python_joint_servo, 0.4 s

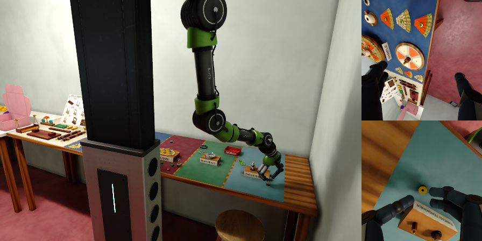R joints 40 0 71 -16 -34 -155, 397 -505 835, 0 0 -100, -59 81 0, 25, tips 0 -22 129, 12 21 131, -12 21 131. L joints 33 -23 128 -28 -111 -35, 282 427 1048, 33 34 -88, -94 6 -33, 126, tips 0 75 145, 12 -74 147, -12 -74 147. Torso joints 834. Base. Camera -689 -454 1441, 89 36 -29, 38 -93 0
right.servo_j([0.692, 0.009, 1.245, -0.284, -0.586, -2.712])
right.gripper.move(0.025)
right.move_thumb(0.000, -0.022, 0.129)
right.move_index(0.012, 0.021, 0.131)
right.move_middle(-0.012, 0.021, 0.131)
left.servo_j([0.578, -0.398, 2.231, -0.495, -1.931, -0.609])
left.gripper.move(0.126)
left.move_thumb(0.000, 0.075, 0.145)
left.move_index(0.012, -0.074, 0.147)
left.move_middle(-0.012, -0.074, 0.147)
torso.move(0.834)
base.move(0.000, 0.000, 0.000)

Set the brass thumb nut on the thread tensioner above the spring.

right.servo_j([0.688, 0.018, 1.206, -0.303, -0.557, -2.689])
right.move_thumb(0.000, -0.021, 0.129)
right.move_index(0.012, 0.020, 0.131)
right.move_middle(-0.012, 0.020, 0.131)
left.servo_j([0.577, -0.397, 2.231, -0.496, -1.932, -0.608])
